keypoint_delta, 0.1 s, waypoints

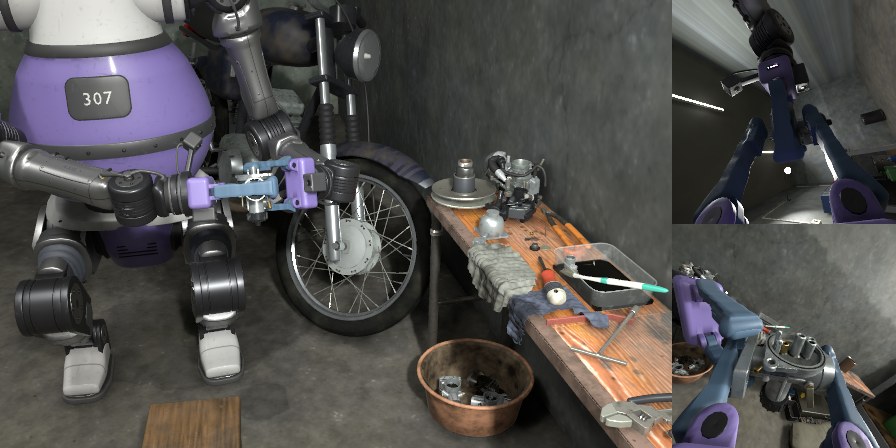R -116 407 1029, 100 -3 9, 8 -34 -94, 84. L -140 423 1069, -64 -25 -72, 6 93 -37, 46. Camera 615, -1 42 91, 100 3 0

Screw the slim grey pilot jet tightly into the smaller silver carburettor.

R500498500501499490499504507 L537510527500500499500500500
